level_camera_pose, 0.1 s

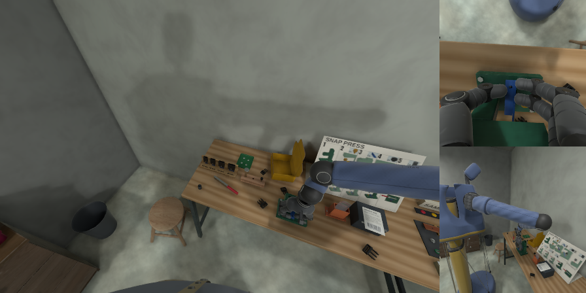R 357 835 354, 4 99 10, -93 0 36, 13, tips 0 -22 160, 15 14 160, -15 14 160. Base. Camera 882, 0 70 71, 100 1 0
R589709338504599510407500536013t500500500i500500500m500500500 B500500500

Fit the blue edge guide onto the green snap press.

R589709339504599510407500536000t500512493i500490495m500495498
